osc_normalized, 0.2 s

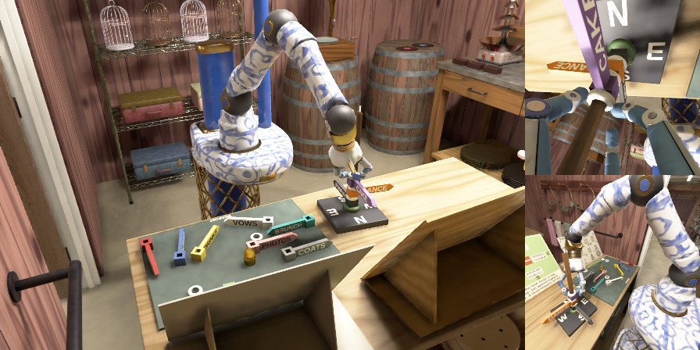R 447 208 148, -35 37 -86, -70 -71 -3, 43, tips 0 -42 147, 3 5 144, -36 20 146. Base. Camera 1335 -412 731, -82 32 -48, 38 92 -4

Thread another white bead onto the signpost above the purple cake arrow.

[0.000, 0.000, 0.000, 0.000, 0.000, 0.000, 0.44, 0.000, -0.046, 0.006, 0.008, 0.019, 0.005, 0.007, -0.003, 0.000, 0.000, 0.000, 0.000]
